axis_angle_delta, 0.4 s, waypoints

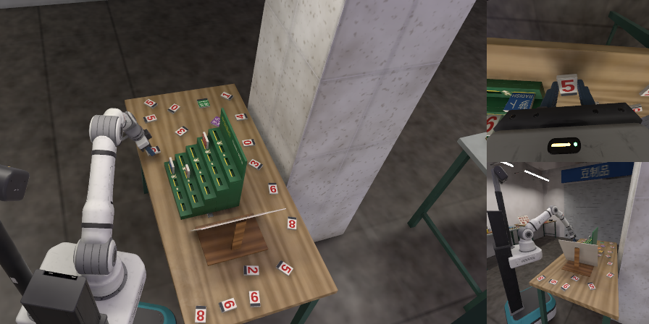R 720 16 48, 19 -36 -91, 82 57 -6, 37. Base. Camera -536 -404 1572, 64 0 -77, 13 -99 11

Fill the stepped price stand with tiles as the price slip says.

position: -7.0 -1.8 2.6; rotation: -0.43 0.51 0.74 34.3; gripper: 2.8
base: 0.0 0.0 -0.1
